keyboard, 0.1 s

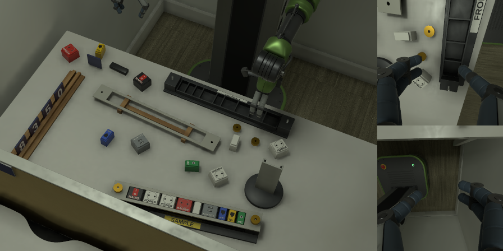R -150 1430 1407, -3 100 0, -94 -3 34, 59, tips 0 -39 146, 12 38 147, -12 38 147. L 284 1429 1013, -7 99 -14, 42 15 90, 60, tips 0 40 145, 12 -38 147, -12 -38 147. Base. Camera 1543, 3 84 54, 100 -4 0

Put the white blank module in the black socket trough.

B 23 -14 0.9
